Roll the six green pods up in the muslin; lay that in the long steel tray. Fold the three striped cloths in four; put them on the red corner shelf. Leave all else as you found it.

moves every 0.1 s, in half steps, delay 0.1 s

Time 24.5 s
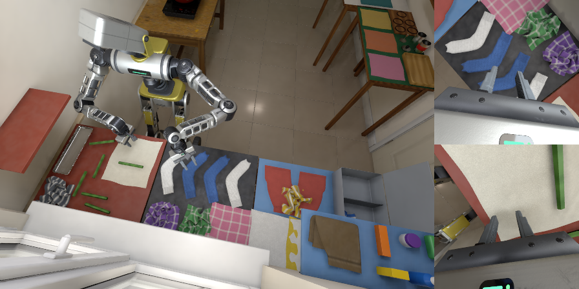C564 R378788390500600500465500406039e318746428 L475745337531590469411515456040e517706394

hold
L500518504502496504500
L498538506507490510500
L496556506511484515500
L495570508511480517500
L497574510513478519500
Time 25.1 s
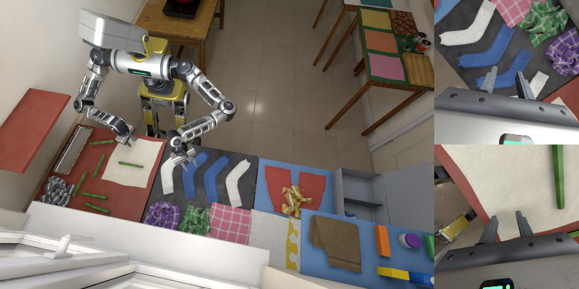C564 R378788390500600500465500406039e318746428 L474753338526593475414511450040e517708395

L497574510514480521500
L495574510512480521500
L495574510511478519500
L495572508513478519500
L495570508513480519500
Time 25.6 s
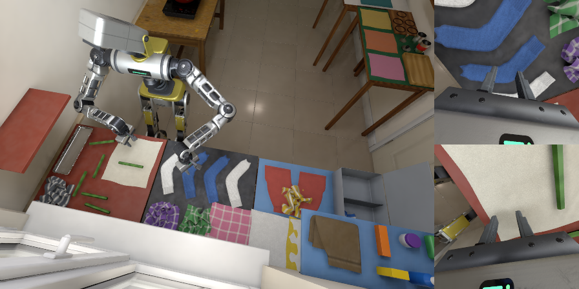C564 R378788390500600500465500406039e318746428 L473774341512599491425503434040e517716397

L496554506509484515500
L496536504507490510500
L498518502502494506500
L500506500500498502500
hold
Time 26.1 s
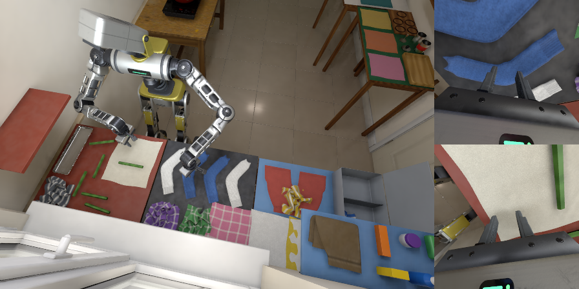C564 R378788390500600500465500406039e318746428 L472787342500600500434500425040e516720398

hold
hold
B500500495
B500500487
B500500478
L498500500 B500500469
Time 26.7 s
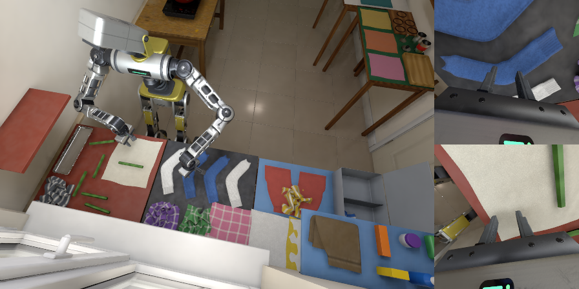C564 R377788391500600500463500407039e317746430 L470787341500600500433500426040e515720396

B500500460
R498500500 L498500500 B500500452
B500500445
B500500438
B500500433
